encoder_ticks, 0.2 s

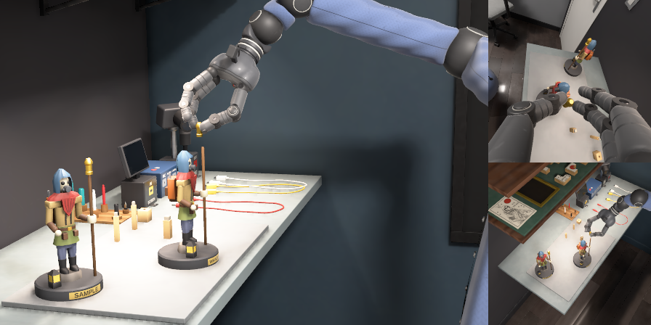R joints 112 54 -88 101 -61 32 140, 811 -173 302, 20 67 -71, 93 10 36, 13, tips 0 -16 176, 15 25 178, -15 16 178. Torso joints 499. Base. Camera -166 1153 548, 54 -82 -20, -84 -55 -2
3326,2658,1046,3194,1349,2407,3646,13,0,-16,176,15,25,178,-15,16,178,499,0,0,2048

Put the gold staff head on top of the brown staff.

3314,2664,1048,3207,1357,2400,3650,0,0,-13,175,15,25,178,-15,12,177,499,0,0,2048
